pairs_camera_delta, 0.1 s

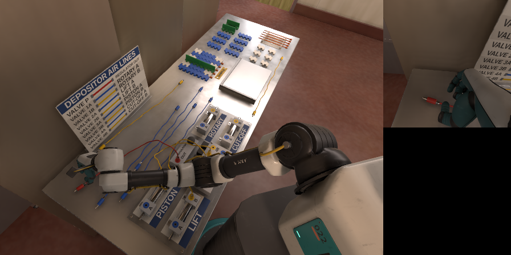R -397 184 795, -37 75 54, -65 -63 43, 11, tips 17 28 107, 18 66 108, 6 44 74, -10 40 66, -21 39 59. Base. Camera 1688, 7 -58 -81

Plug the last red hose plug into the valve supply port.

position x=-6 y=+19 z=+23 rotation rx=+1.9 ry=+2.4 rz=+3.4 grip=+1 thumb thumb_x=+0 thumb_y=+0 thumb_z=+0 index index_x=+0 index_y=+1 index_z=+0 middle middle_x=-1 middle_y=+0 middle_z=+0 ring ring_x=+0 ring_y=+0 ring_z=+0 little little_x=+0 little_y=+0 little_z=+0 | base forward=+0 left=+0 turn_left=+0.0
